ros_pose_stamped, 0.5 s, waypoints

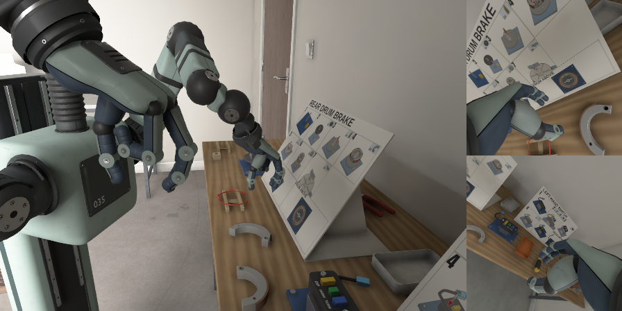R 440 -300 309, -1 -1 -100, 98 17 -1, 39, tips 12 14 104, 20 65 105, 5 65 105, -8 34 55. L 451 137 111, -8 -9 -99, -64 -76 12, 51, tips 12 -8 105, 20 -70 105, 5 -71 105, -8 -34 56. Base. Camera 603 -529 421, -30 89 -33, 95 32 0
right_pose: {position: {x: 0.4398, y: -0.3004, z: 0.3088}, orientation: {x: -0.643, y: -0.766, z: 0.005, w: 0.001}}
right_gripper: {position: 0.0386}
right_thumb: {thumb_x: 0.0124, thumb_y: 0.0137, thumb_z: 0.1042}
right_index: {index_x: 0.0199, index_y: 0.0650, index_z: 0.1048}
right_middle: {middle_x: 0.0051, middle_y: 0.0647, middle_z: 0.1052}
right_ring: {ring_x: -0.0082, ring_y: 0.0336, ring_z: 0.0553}
left_pose: {position: {x: 0.4508, y: 0.1368, z: 0.1111}, orientation: {x: 0.938, y: -0.341, z: -0.025, w: 0.056}}
left_gripper: {position: 0.0506}
left_thumb: {thumb_x: 0.0124, thumb_y: -0.0075, thumb_z: 0.1047}
left_index: {index_x: 0.0196, index_y: -0.0705, index_z: 0.1053}
left_middle: {middle_x: 0.0054, middle_y: -0.0709, middle_z: 0.1049}
left_ring: {ring_x: -0.0084, ring_y: -0.0339, ring_z: 0.0558}
base: {forward: 0.0000, left: 0.0000, turn_left: 0.000}

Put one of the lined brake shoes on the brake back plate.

right_pose: {position: {x: 0.4399, y: -0.3007, z: 0.3087}, orientation: {x: -0.643, y: -0.766, z: 0.005, w: 0.002}}
right_gripper: {position: 0.0387}
right_thumb: {thumb_x: 0.0126, thumb_y: 0.0132, thumb_z: 0.1042}
right_ring: {ring_x: -0.0082, ring_y: 0.0336, ring_z: 0.0554}
left_pose: {position: {x: 0.4603, y: 0.1026, z: 0.0661}, orientation: {x: 0.969, y: -0.237, z: -0.018, w: 0.060}}
left_gripper: {position: 0.0509}
left_thumb: {thumb_x: 0.0123, thumb_y: -0.0073, thumb_z: 0.1047}
left_index: {index_x: 0.0196, index_y: -0.0707, index_z: 0.1053}
left_middle: {middle_x: 0.0053, middle_y: -0.0711, middle_z: 0.1050}
left_ring: {ring_x: -0.0076, ring_y: -0.0339, ring_z: 0.0556}
